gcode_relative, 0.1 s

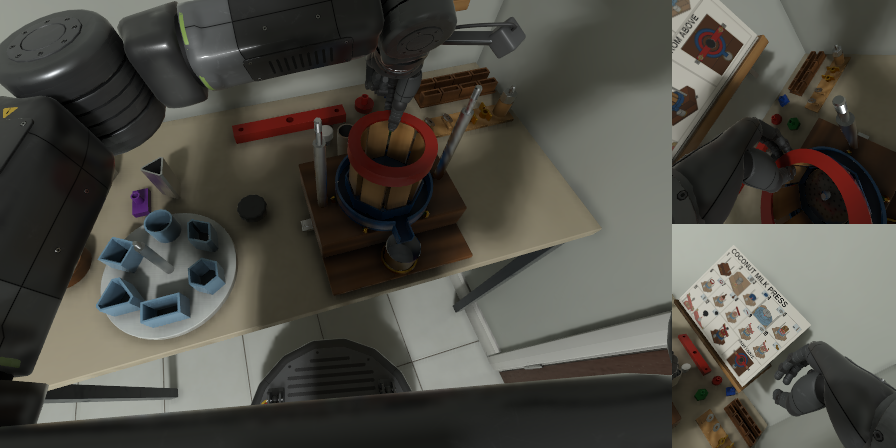R 589 -335 501, 21 15 -97, 79 56 26, 12, tips 14 33 124, 24 60 126, 6 61 125, -10 40 66, -21 39 60. L 484 -131 189, -12 5 -99, -96 24 13, 11, tips 16 -33 124, 23 -60 125, 6 -60 125, -10 -43 56, -22 -42 51. Base. Head -4 57. Camera 100 -8 560, 47 -4 -88, -8 -100 0

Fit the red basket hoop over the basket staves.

T2 G91 G1 X0.3 Y-0.4 Z-2.3 A0.0 B0.0 C0.0 S0.0
